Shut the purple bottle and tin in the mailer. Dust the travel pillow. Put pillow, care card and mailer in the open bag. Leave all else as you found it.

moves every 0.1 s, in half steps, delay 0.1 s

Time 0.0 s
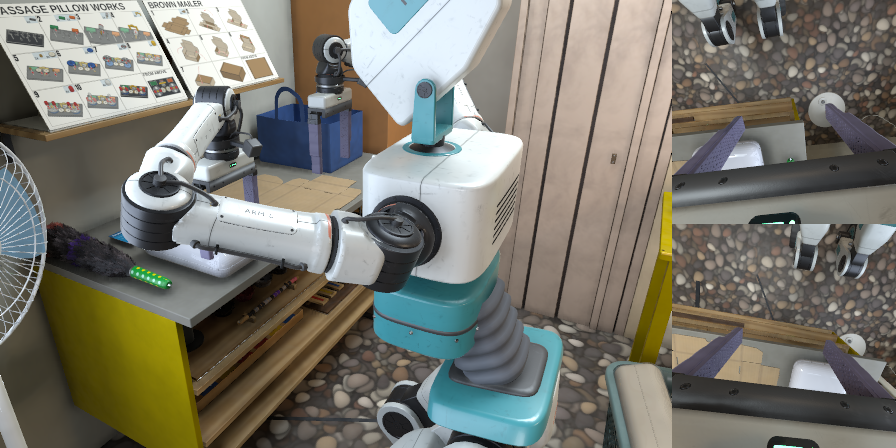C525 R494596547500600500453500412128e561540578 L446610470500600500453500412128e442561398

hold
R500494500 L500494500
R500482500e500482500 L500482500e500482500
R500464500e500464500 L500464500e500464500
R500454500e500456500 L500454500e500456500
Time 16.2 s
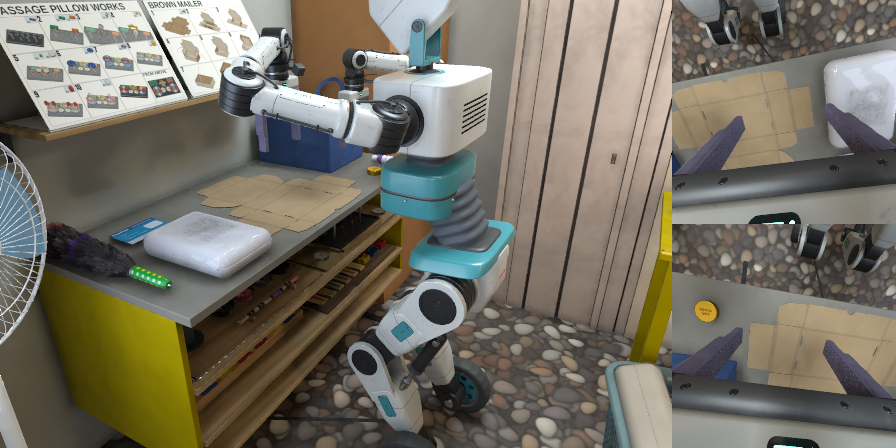C525 R509614660497600500452498412128e575560697 L458593586500600500447500415128e449545514

R504500500
R500500500499500498500
R500500500
hold
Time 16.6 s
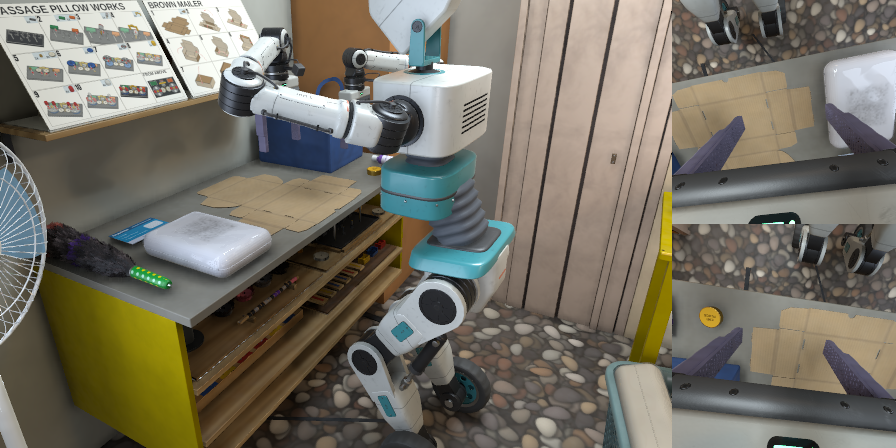C525 R510613660500600500450500413128e574560697 L458593586500600500447500415128e449545514

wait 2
L506502503501498497500
L517506507504494491500
L529508512506490486500
L538510516508486480500e499508494
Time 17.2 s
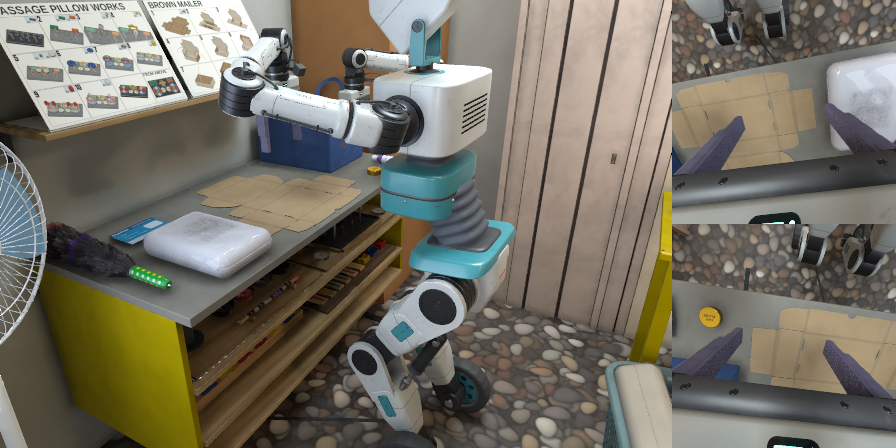C525 R510613660500600500450500413128e574560697 L460594587503600501448503414128e449545513

L550510522509482473500e498510492
L559506526510476468500e497514490
R500500500 L568500532511472460500e496520488
L577492535509466452500e497522486
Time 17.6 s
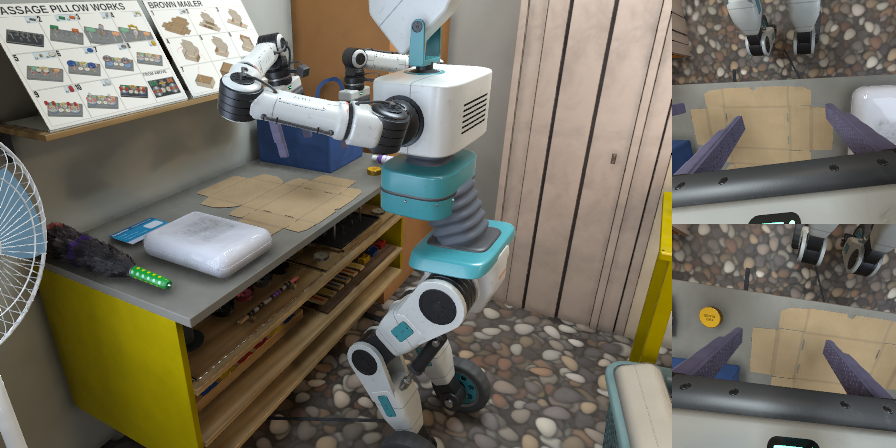C525 R510613660500600500450500413128e574560697 L470596591521597509463517409128e448548512

L581480539508460446500e498522483
L583468543504456439500e497526481
L579454547500452430500e497528481
L570438552496448423500e499530476
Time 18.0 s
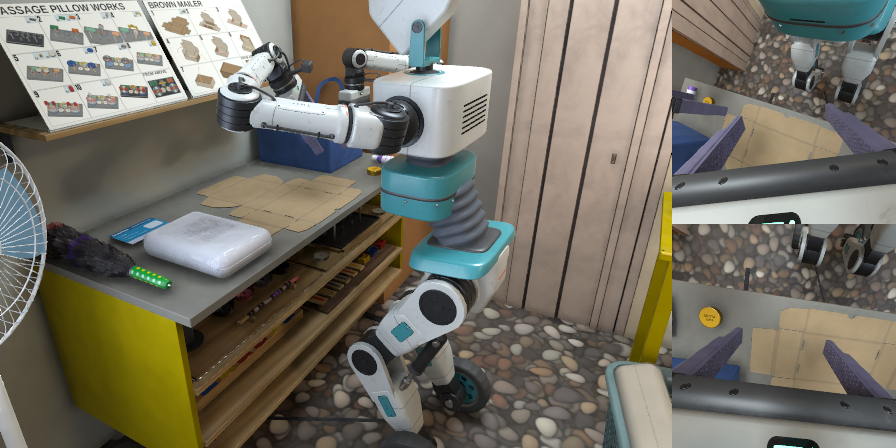C525 R510613660500600500450500413128e574560697 L488592599552581525501529404128e448553509

L554422556488444416500e500530478
L532410558482440408500e501534479
L507404562475440400500e501536477
L476406562470440394500e504534473
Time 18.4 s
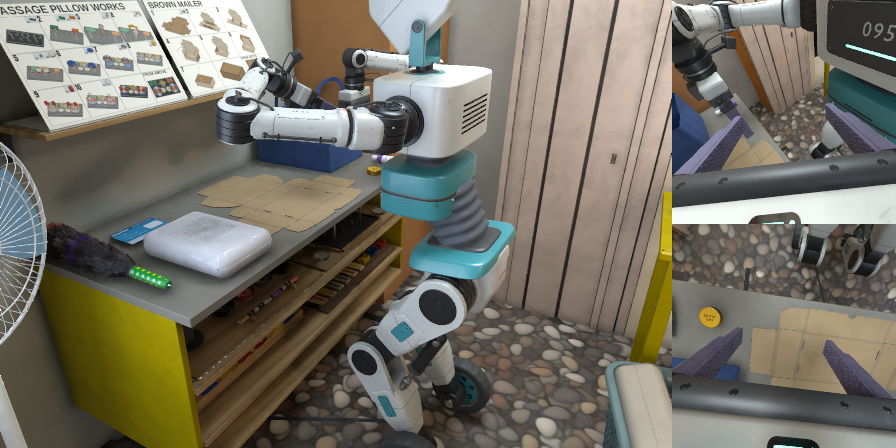C525 R510613660500600500450500413128e574560697 L500575611576543548552502415128e447559505

L442414562463442386500e506532472
L410430560460442379500
L380454556456444372500
L360484548454448368500
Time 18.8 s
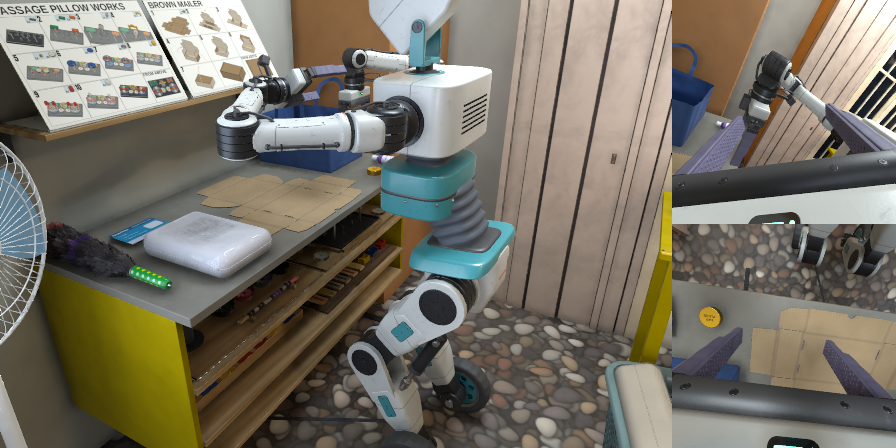C525 R510613660500600500450500413128e574560697 L489557625565498576554431452128e448565499

L350512542456450367500
L356536534458452371500
L373552525461456378500
L395562519463460386500
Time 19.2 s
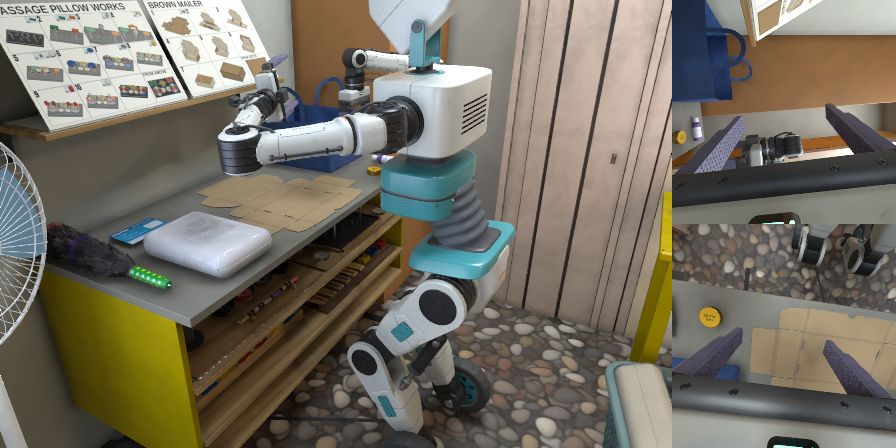C525 R510613660500600500450500413128e574560697 L458558635519486597474404492128e450571494

L418572511464460392500
L441584499464460395500
L464598487464462399500
L484604474462462405500e495488516
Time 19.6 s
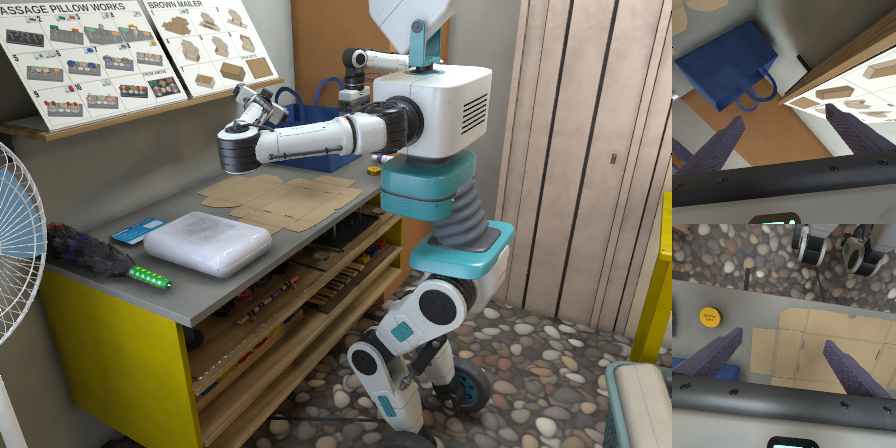C525 R510613660500600500450500413128e574560697 L439574637487513598411455495128e449570496

L507608462459460408500e495486516
L524602451458460418500e495486516
L534594440456462428500
L539584432453466441500
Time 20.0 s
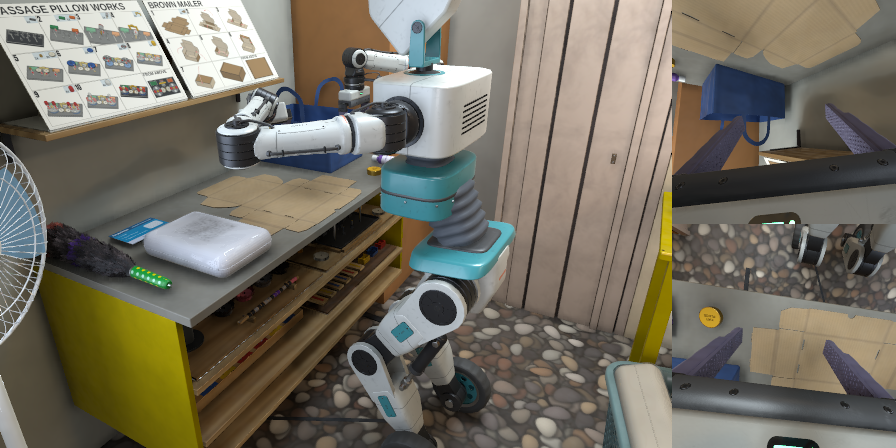C525 R510613660500600500450500413128e574560697 L440597629483553583406516470128e448568499

L539568428453470452500
L536552425454472463500
L531540425456476471500
L525528426458480479500
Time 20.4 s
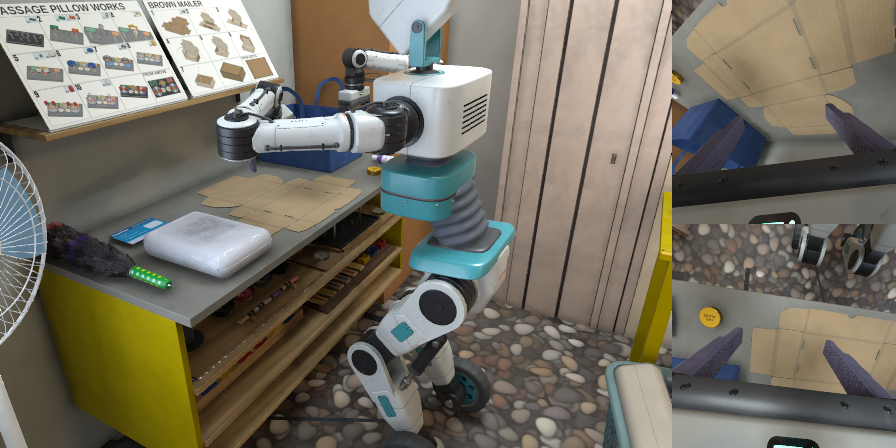C525 R510613660500600500450500413128e574560697 L448613613491583556427533440128e448565501

L519520429460482485500e497488520
L517512433465484489500e498492517
L517506437469486492500e498490514
L515500443469488493500e498490513
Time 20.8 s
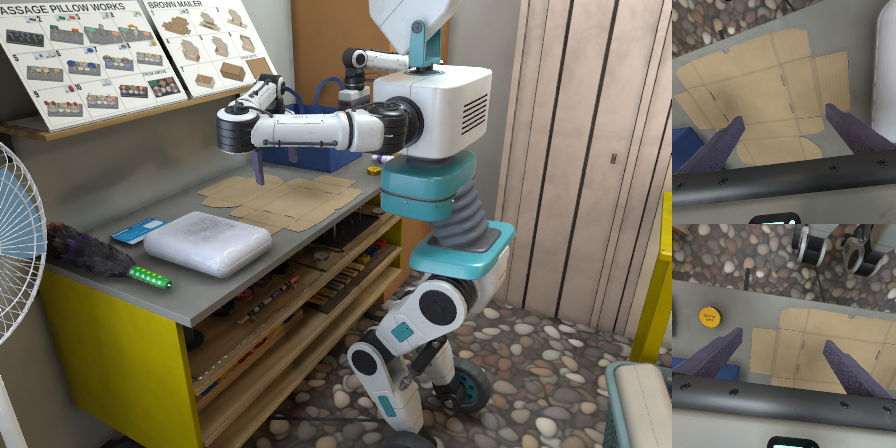C525 R510613660500600500450500413128e574560697 L453617598497596528441521422128e447562505

L512496449472492494500e498494513
L510494459478492496500
L508494467483494498500
L506496472486496498500
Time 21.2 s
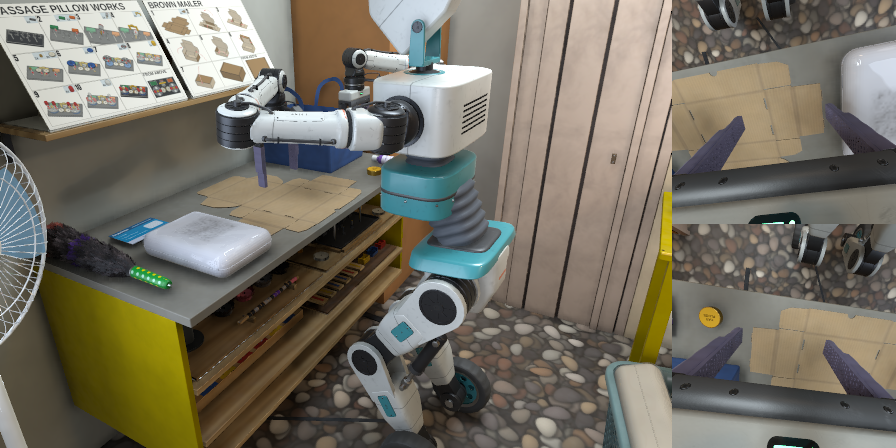C525 R510613660500600500450500413128e574560697 L456617586499600508448507415128e447560507

L505498479490496498500
L503498489495498498500
L500498496
hold
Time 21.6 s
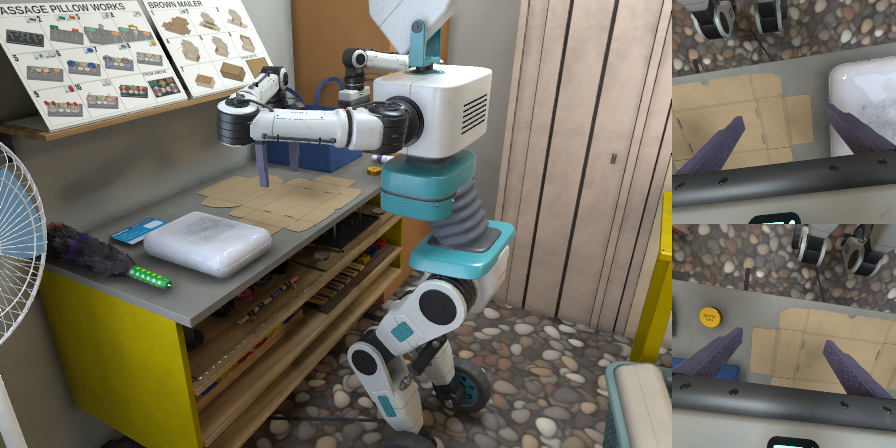C525 R510613660500600500450500413128e574560697 L457616582500600501450501413128e447559508

hold
R505540509500500500460 L505538493500500500460
R508580516500500500460 L512574485500500500460
R509596518500500500460 L515588481500500500460
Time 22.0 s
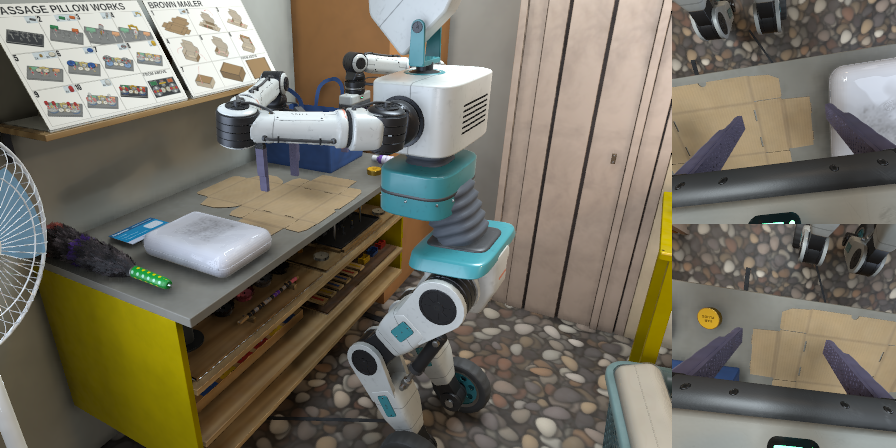C525 R511619662500600500450500413128e575562697 L457622580500600500450500413128e447561507

R509592518 L516584483
R509592518501500502460 L516586483500500500460
R509586518501500502460 L516580483500500500460
R506554511500500500460 L510548488500500500460
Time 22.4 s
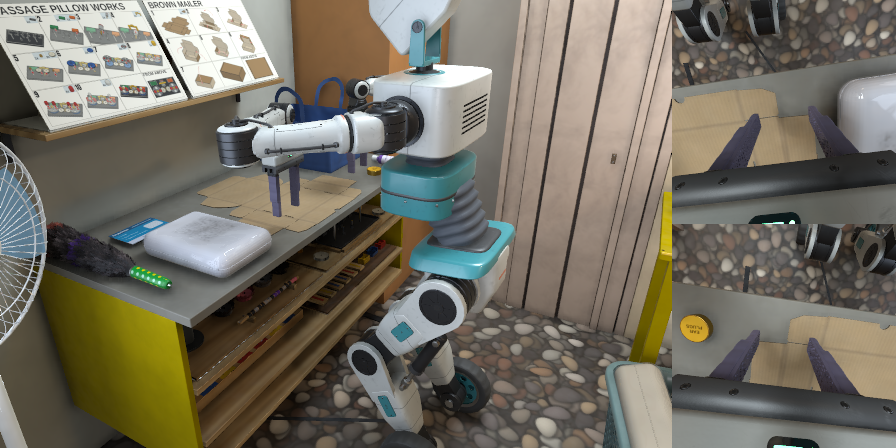C525 R513640665500600500450500413065e580571698 L461641576500600500450500413065e447570503

R502516504500500500460 L503514496500500500460
R498500501500500500465 L498500501500500500465
hold
hold
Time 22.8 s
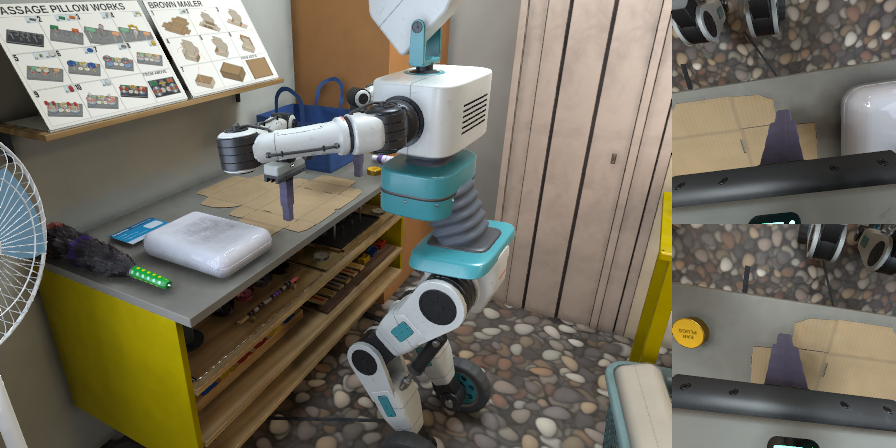C525 R513644666500600500450500413000e581573698 L461644575500600500450500413000e448572502

hold
R500538500 L500538500
R499572498e496520497 L500572500e501524506
R499562498 L501562502
R498530496501500502500 L501530502
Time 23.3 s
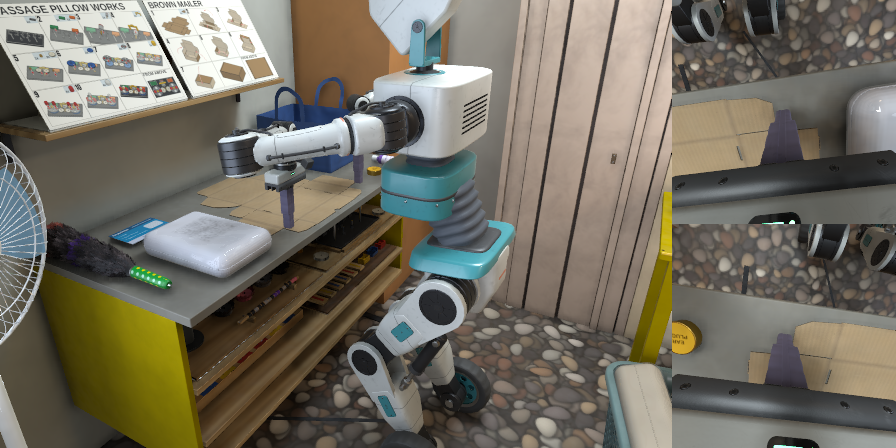C525 R513652666501600500450500413000e581576698 L461652576500600500450500413000e448575502

R497510490 L505510506
R493504483 L509504513
R493490481 L510490515
R496474488 L507474510
